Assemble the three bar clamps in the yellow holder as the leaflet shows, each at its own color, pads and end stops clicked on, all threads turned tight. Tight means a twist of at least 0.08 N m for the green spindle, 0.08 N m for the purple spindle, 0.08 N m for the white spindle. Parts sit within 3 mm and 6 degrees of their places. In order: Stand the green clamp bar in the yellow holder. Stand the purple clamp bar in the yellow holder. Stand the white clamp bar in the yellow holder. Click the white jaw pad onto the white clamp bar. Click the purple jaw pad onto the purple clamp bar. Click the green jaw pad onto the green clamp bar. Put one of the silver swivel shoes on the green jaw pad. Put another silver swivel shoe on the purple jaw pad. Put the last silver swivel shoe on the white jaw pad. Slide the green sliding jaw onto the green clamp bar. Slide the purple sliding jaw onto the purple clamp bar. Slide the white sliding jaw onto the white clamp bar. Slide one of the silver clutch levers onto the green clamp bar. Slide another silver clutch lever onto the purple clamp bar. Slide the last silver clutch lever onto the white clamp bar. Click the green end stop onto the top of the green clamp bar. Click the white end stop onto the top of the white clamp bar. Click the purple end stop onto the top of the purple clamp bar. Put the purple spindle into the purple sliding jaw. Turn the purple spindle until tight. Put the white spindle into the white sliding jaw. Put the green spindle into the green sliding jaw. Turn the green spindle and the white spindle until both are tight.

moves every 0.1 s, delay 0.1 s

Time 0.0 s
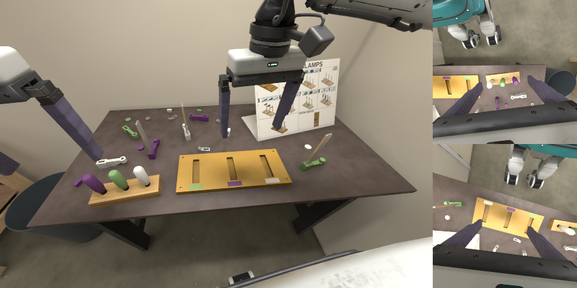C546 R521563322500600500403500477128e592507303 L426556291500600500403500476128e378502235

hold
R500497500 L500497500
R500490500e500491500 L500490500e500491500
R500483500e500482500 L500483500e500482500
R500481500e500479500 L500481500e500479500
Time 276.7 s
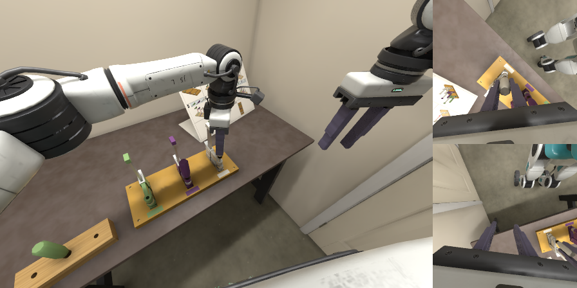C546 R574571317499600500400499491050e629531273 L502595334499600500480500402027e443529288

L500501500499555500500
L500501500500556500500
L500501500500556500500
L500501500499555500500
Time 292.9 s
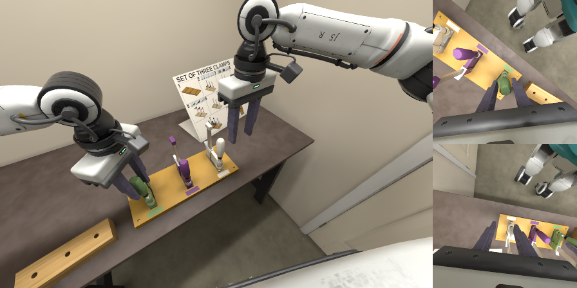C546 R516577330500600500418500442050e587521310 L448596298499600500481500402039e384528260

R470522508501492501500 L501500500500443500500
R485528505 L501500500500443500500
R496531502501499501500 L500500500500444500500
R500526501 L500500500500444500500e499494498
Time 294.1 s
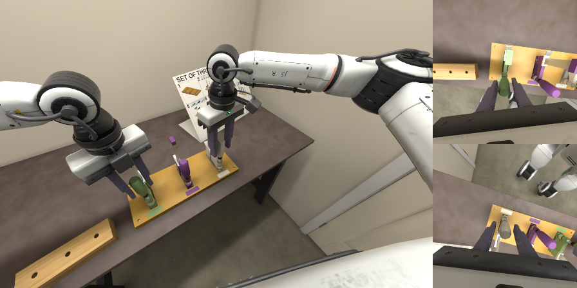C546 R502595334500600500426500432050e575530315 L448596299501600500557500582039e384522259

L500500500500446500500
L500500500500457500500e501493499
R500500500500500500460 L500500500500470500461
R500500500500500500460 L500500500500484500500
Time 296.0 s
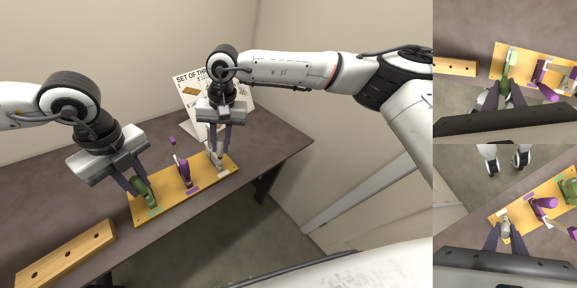C546 R502595334500600500403500523027e575529315 L448596299500600500566500575027e384522259

R500501501500556499500 L500501501500553500500
R500501500500556499500 L500501500501553500500
R500502500500556500500 L500501500500552500500
R501502500500555500500e500494499 L500500500500552499500e499502499
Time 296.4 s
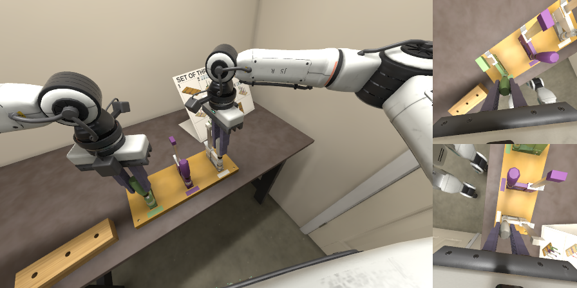C546 R502595334500600500454500589027e575527315 L448596299500600500600500504027e384524260

R501502500499555500500 L500500500500553499500
R501502499499556499500 L500501500500553500500
R501502499499556499500 L500501500500553500500
R501502499499556499500 L501501500499553500500
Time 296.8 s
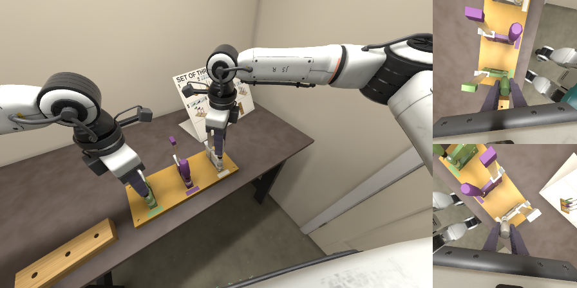C546 R502596334499600501527499596027e575525314 L448596299500600501578501438027e383526260

R501502499498556500500 L500501500499552500500e499503500
R500502498498556500500 L500501500499552499500
R500502499498556499500e497493499 L500501500499553499500
R500502499498556499500 L501501499499553500500
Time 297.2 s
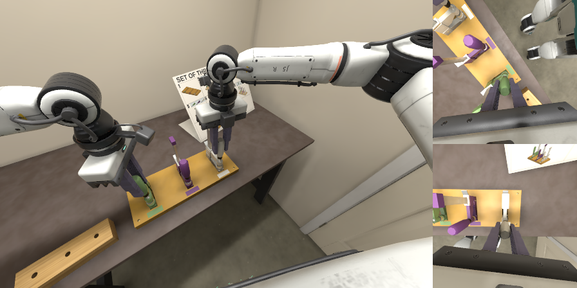C546 R502596334499600501595500533027e575523314 L447596299500600501499501400027e383528260

R501502499498556500500 L501501499499553500500e499503500
R500502499499556500500 L501501500499553499500
R500502499499554500500 L500501500499551499500
R500502499499542500500 L500501499499540499500
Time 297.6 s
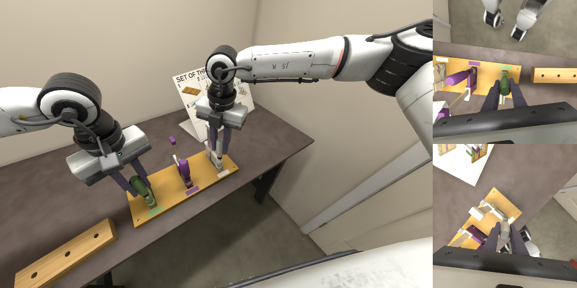C546 R502596334500600501586501450027e574520313 L448596299500600501427500432027e383529260

R500502499499529500512 L500501499499527500512e500499500
R500501500499515500500 L501501500499514500500
R500501500499505500500
hold
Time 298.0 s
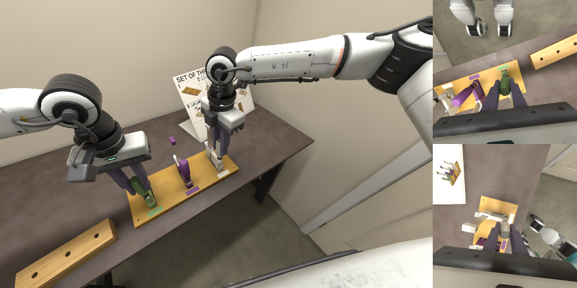C546 R502596334500600501563501422027e574519313 L448597299499600501408500461027e383530260

L500500499499500499500
hold
hold
hold
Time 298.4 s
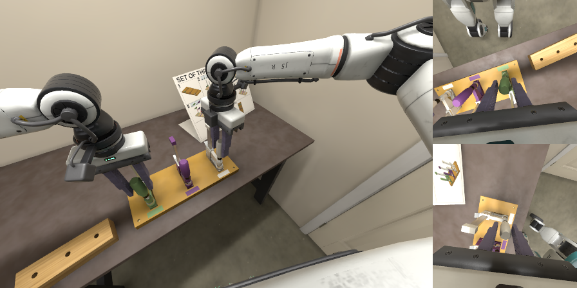C546 R502596334500600500562500421039e574519313 L448596298500600500408500462039e383530260

R500500500500484500500 L500500501500486500500
R500500499500466500500 L500500500500471500500
R500500499500455500500 L500500500500461500500
R500500500500449500500e501502500 L500500500500454500500
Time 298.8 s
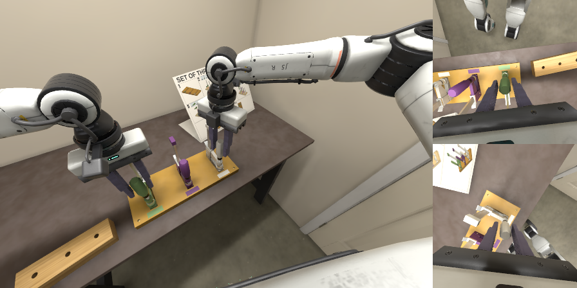C546 R502596334500600500585500447039e574520313 L448596298500600500423500436039e383530260

R501500500500446500500 L500501500500452500500
R500500500500445500500 L500500500500452500500e501494500
R500501500500445500500 L501500500500452500500
R500500500500445500500 L501500500500452500500
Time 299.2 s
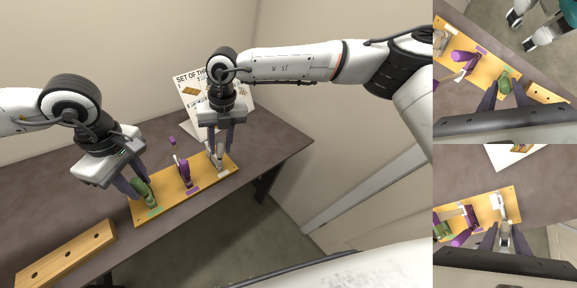C546 R502597334500600500596500527039e574522314 L448597299500600500486500401039e383528260

R501500500500445500500 L500500499500451500500
R500500500500445500500 L500500500500451500500
R501500500500445500500 L500500500500452500500e500495499
R500500500500445500500 L500500500500452500500
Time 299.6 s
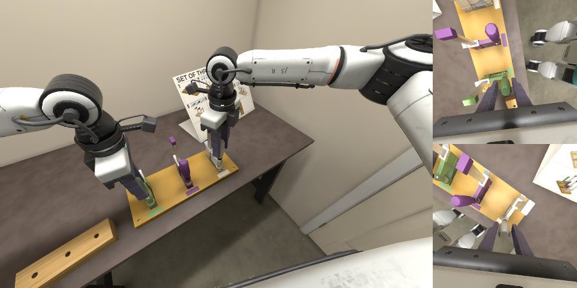C546 R502597334500600500544500590039e575525314 L448597298500600500557500418039e383528260

R500500500500445500500 L500500500500452500500
R500500500500445500500e500501500 L500500500500452500500
R500500500500445500500 L500500500500451500500
R500500500500445500500 L501500500500451500500e501495500
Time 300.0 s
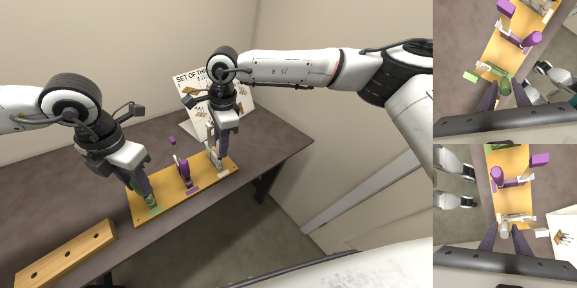C546 R503596334500600500461500592039e575526314 L448596298500600500598500478039e384526260

R500500500500445500500 L500500500500452500500
R501500500500445500500 L500500500500452500500
R500500500500445500500 L500500500500452500500e501493499
R500500500500445500500 L500500500500452500500
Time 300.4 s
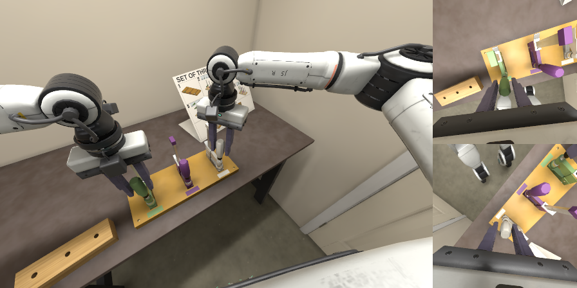C546 R503596334500600500409500542039e575528315 L448597298500600500591500542039e384524259

R500500500500445500500 L500500501500452500500
R500500500501445500500e500500500 L500500501500451500500
R500500500501445500500 L500500500500451501500
R500500500500448500500 L500500500500454500500
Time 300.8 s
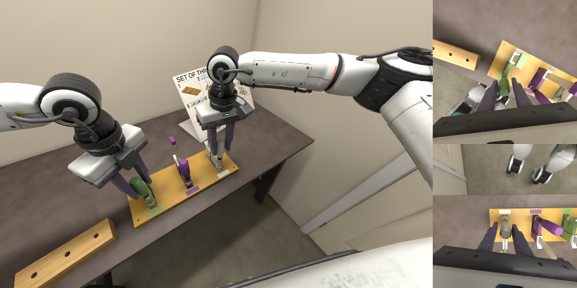C546 R503596334500600500413500450039e575529315 L448596299500600500529500596039e384522259

R500500501500458499500 L500500500500463500500
R500500501500471499461 L499500500500475500461
R500500500500485500500 L500500500500487500500
hold
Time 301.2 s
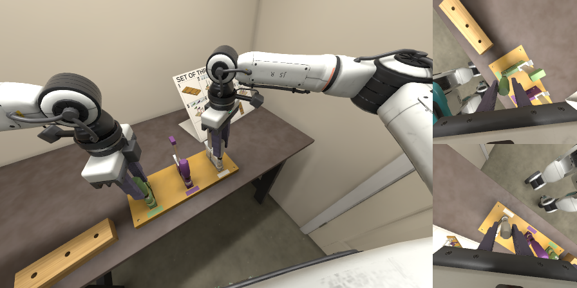C546 R503596334500600500453500412039e575530315 L448596299500600500480500598039e384521259

hold
hold
hold
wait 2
R500500500500516500500 L500500500500515500500
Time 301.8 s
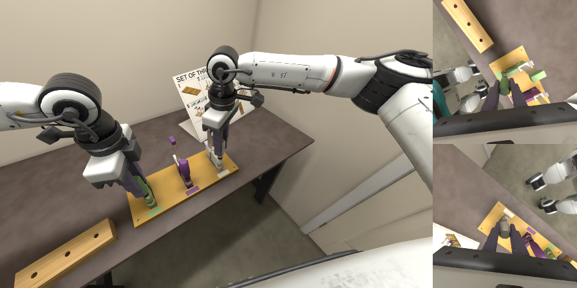C546 R503596334500600500455500411027e575530315 L448596299500600500479500598027e384521259

R499500500500533500500 L500500500500532500500e500500500
R499500500500544500500 L500500500500543500500
R500500500500551500500e499496500 L500500500500549500500
R500500501500554500500 L500500500500552500500
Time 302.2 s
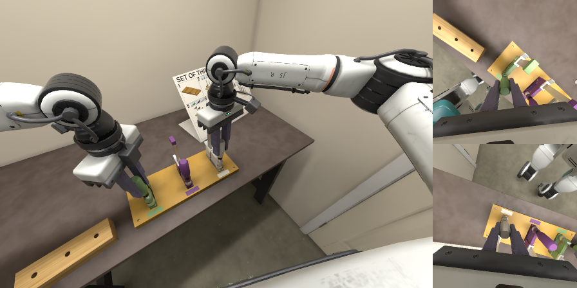C546 R502596334500600500421500438027e575530315 L448596299500600500521500598027e384521259

R500500501500555501500 L500500500500553500500
R500501501501555500500 L500500500500553500500
R500501501501555500500e500493499 L500500500500552500500
R500501501500555500500 L500500500500552500500e498503499
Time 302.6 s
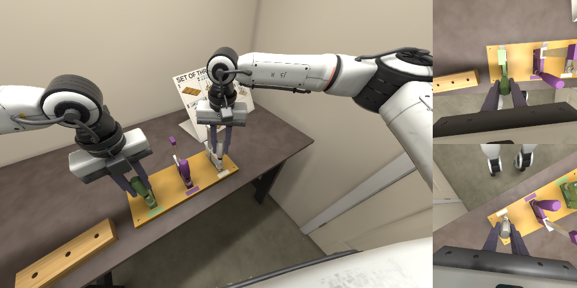C546 R502597334500600500401500517027e575529315 L448597298500600500585500552027e384524260

R500501501500555500500 L500500500500553499500
R500501500500555500500 L500500501500553499500
R500501500500554499500 L500501500500553500500e500501500
R501502500500554499500 L500501500500553500500
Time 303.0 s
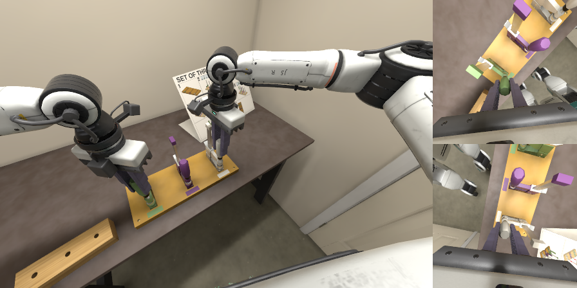C546 R502596334499600500439500579027e575527314 L448597298500600500599500485027e383526260

R501502500499555500500 L500501500500552500500
R501502499499555500500 L500501500499552500500
R501502499499555499500e496494500 L500501500499553500500
R501502499498555499500 L500501500499553499500
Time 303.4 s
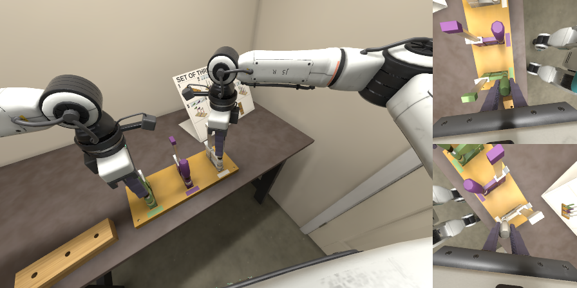C546 R502596334499600501528499596027e575526314 L448597299499600500549501413027e383527260

R501502499498555499500 L500501500499553499500
R501502499498555499500 L501501500499553499500e500502500
R500502499498555499500 L501501500499552500500
R500502499499555500500 L501501500499552500500
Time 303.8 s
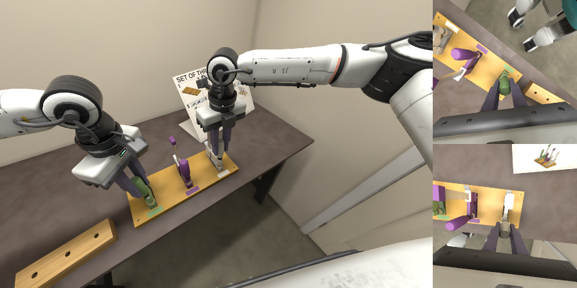C546 R502597334499600501591500542027e575523314 L447597299500600501469500405027e383528260

R500502499499552500500e498493499 L500501500499551499500
R500502499498542500500 L500501499499541499500
R500501499498529500512 L500501499499528500512
R500501500499515500500 L500501499499514500500
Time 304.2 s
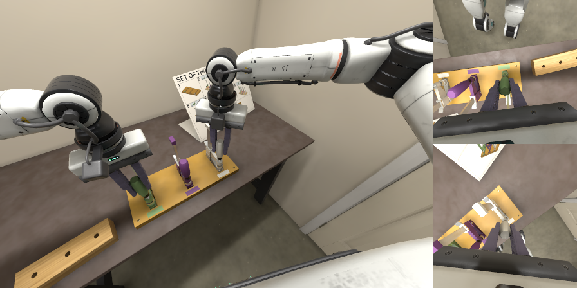C546 R502597334500600501595501468027e574521314 L448597299500600501414500449027e383530260

hold
hold
hold
hold
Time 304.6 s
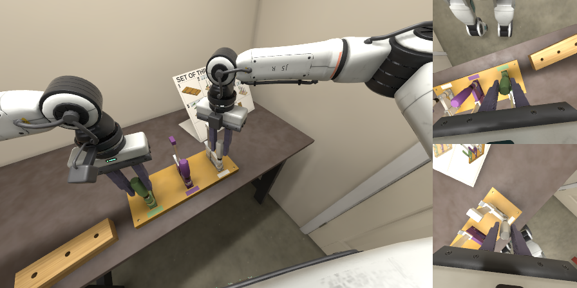C546 R502597334500600501590501456039e574521314 L448597298500600501408500461039e383530260

R500500499
hold
hold
hold
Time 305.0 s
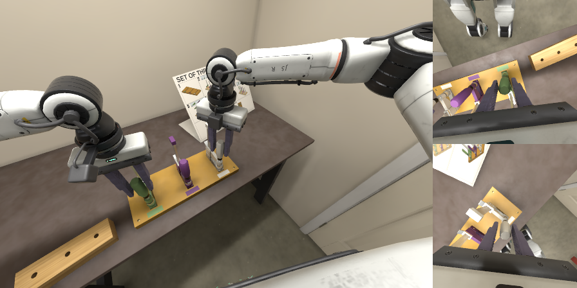C546 R502597334500600500590500456039e574521314 L448597298500600500408500460039e383530260

R500500500500484500500 L500500501500485500500
R500500500500467500500 L500500500500469500500e501494500
R501500500500456500500 L501500500500458500500
R501500500500449500500 L501499500500451500500
